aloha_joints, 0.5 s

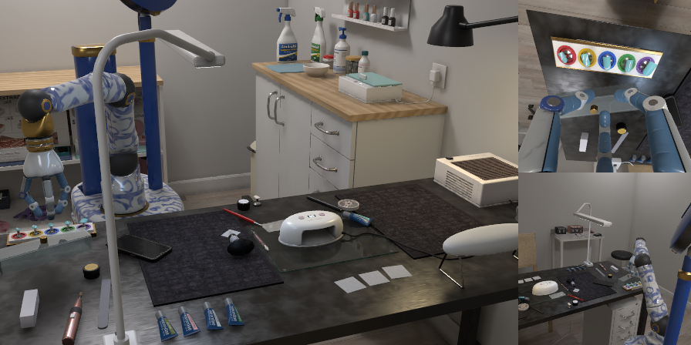R joints 4 33 -53 69 30 85 -110, 495 -296 842, 12 -2 -99, 54 84 5, 34, tips 0 -25 146, 21 12 146, -22 13 147. Torso joints 228. Base. Camera 1844 -476 1418, -82 45 -35, 48 88 0
[0.077, 0.573, -0.929, 1.205, 0.532, 1.486, -1.926, 0.24, 0.000, -0.025, 0.146, 0.021, 0.012, 0.146, -0.022, 0.013, 0.147, 0.228, 0.000, 0.000, 0.000]

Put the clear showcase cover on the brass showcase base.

[0.314, 0.805, -0.824, 0.735, 0.575, 1.755, -2.003, 0.24, 0.000, -0.025, 0.146, 0.021, 0.012, 0.146, -0.022, 0.013, 0.147, 0.228, 0.000, 0.000, 0.000]
